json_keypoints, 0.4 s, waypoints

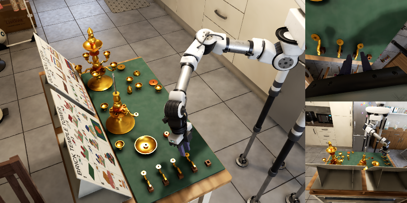R 685 327 95, -24 18 -95, -59 -80 0, 27. Base. Camera 810 992 1058, 1 -71 -71, -100 -1 -1
{"arm": {"points": [714.4, 306.1, 210.0, 699.3, 346.0, 95.4, 671.6, 308.5, 95.5]}, "base": [0.0, 0.0, 0.000]}

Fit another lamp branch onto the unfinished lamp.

{"arm": {"points": [667.7, 321.6, 197.5, 672.7, 365.5, 83.5, 630.9, 344.9, 83.3]}, "base": [0.0, 0.1, 0.000]}
